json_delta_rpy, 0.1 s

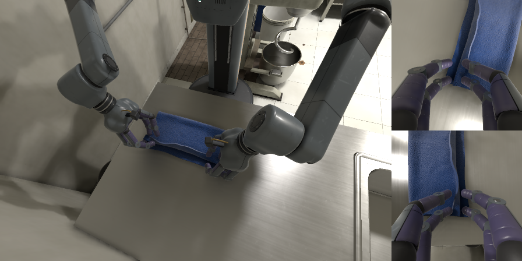R 754 -34 950, 1 42 -91, 100 -2 0, 19, tips 22 -19 176, 22 19 176, -22 21 176, -22 -20 175. L 761 216 949, 10 -41 -91, -97 -24 0, 19, tips 22 19 176, 22 -19 176, -22 -21 176, -22 20 176. Camera 926 269 1508, -39 -24 -89, -35 93 -10

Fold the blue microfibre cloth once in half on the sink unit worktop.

{"right": {"position": {"x": 8.0, "y": -0.5, "z": 1.7}, "grip": 0.23}, "left": {"position": {"x": 7.8, "y": -0.1, "z": 1.3}, "grip": 0.24, "index": {"index_x": 0.0, "index_y": -0.9, "index_z": -0.5}}}
